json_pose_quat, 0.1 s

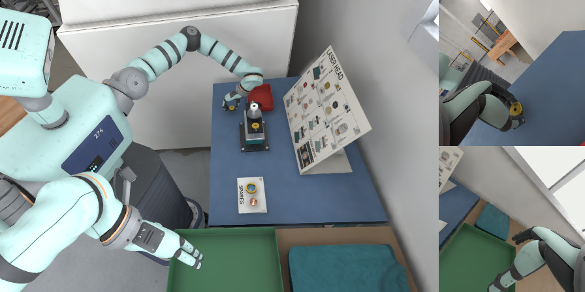R 480 -139 351, 0 0 -100, 100 0 0, 81, tips 13 -10 103, 18 89 104, 3 90 105. L 304 518 29, 0 -1 -100, 90 44 -1, 21, tips 13 -23 104, 18 -57 105, 4 -55 105. Base. Camera 636 -160 801, -32 48 -82, 91 41 -11
{"right": {"position": [0.480, -0.139, 0.351], "rotation": [0.001, -0.707, -0.707, 0.001], "gripper": 0.081, "thumb": [0.013, -0.010, 0.103], "index": [0.018, 0.089, 0.104], "middle": [0.003, 0.090, 0.105]}, "left": {"position": [0.304, 0.518, 0.029], "rotation": [0.002, 0.529, 0.848, -0.005], "gripper": 0.021, "thumb": [0.013, -0.023, 0.104], "index": [0.018, -0.057, 0.105], "middle": [0.004, -0.055, 0.105]}, "base": [0.000, 0.000, 0.000]}

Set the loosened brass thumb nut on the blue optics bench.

{"left": {"position": [0.303, 0.517, 0.017], "rotation": [0.000, 0.545, 0.838, 0.000], "gripper": 0.006, "thumb": [0.014, -0.037, 0.100], "index": [0.017, -0.046, 0.102], "middle": [0.004, -0.051, 0.103]}}
